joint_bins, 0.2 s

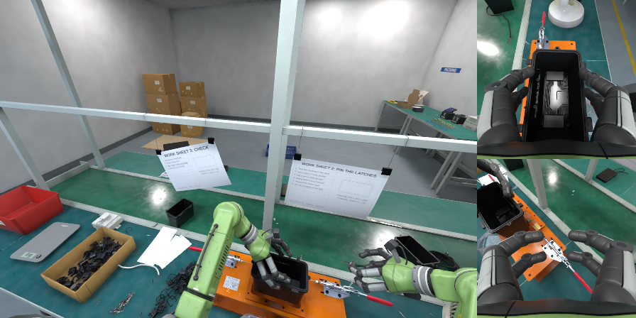R joints 26 -21 83 54 88 -118 68, 565 -223 1016, 50 58 -64, 76 -65 0, 33, tips 18 -25 131, 18 24 131, -18 24 131, -18 -24 130. L joints -3 -6 67 52 96 -131 67, 520 -9 978, -1 -73 -69, -100 1 1, 69, tips 18 43 147, 18 -42 147, -18 -55 146, -18 55 146. Torso joints 696. Base. Head 16 28. Camera 121 25 1571, 85 25 -47, 28 -96 0

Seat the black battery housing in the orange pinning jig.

128 128 128 128 128 128 128 68 128 128 128 128 128 128 128 128 128 128 128 128 128 133 122 121 126 130 125 140 128 128 128 128 128 128 128 128 128 128 128 128 128 128 128 128 128 128
